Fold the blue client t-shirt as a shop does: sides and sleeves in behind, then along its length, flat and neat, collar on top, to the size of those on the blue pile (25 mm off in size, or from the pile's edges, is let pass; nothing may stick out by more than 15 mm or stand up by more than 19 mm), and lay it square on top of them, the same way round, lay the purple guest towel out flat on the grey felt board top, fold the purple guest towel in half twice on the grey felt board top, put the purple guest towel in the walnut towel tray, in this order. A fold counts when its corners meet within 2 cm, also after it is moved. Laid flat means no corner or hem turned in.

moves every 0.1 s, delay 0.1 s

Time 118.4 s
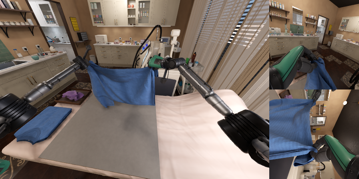C535 R534561406512560579411471535002t517543622i521559626m504559625r488555622l472556609e583564287 L410561425512560579589529465002t514459623i521443625m504441625r488445622l472445609e403555297 E508535

R498519479495498499500 L496519479495499499500r500501500
R497519479495499499500 L497519479495499499500e485500486
R497519479496499499500 L497519479496499499500
R496519479496499500500 L497518480496499499500
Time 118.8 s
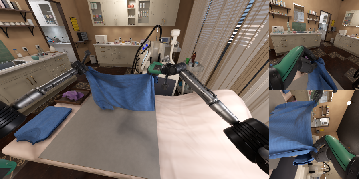C535 R532570397511565575410475535002t517543622i521559626m504559625r488555622l472556609e587568283 L408570416511565575590525465002t514459623i521443625m504441625r488446622l472445609e397557291 E508535

R497520479496499500500 L497520480496499499500
R498519479496498499500 L497519480496499499500
R498519479496498499500 L497520479496499499500
R497519479496499499500 L496519479496499499500
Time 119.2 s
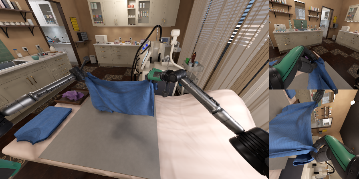C535 R531578389510569571409478535002t517543622i521559626m504559625r488555622l472556609e590573278 L407578408511569572591522465002t514459623i521443625m504441625r488446622l472445609e392557285 E508535

R497520479496499499500 L497520479496499500500
R497519480496499499500 L497520479496499500500
R497520480496499500500 L497520480496499499500i500507498
R497520479496499500500 L497519480496498499500
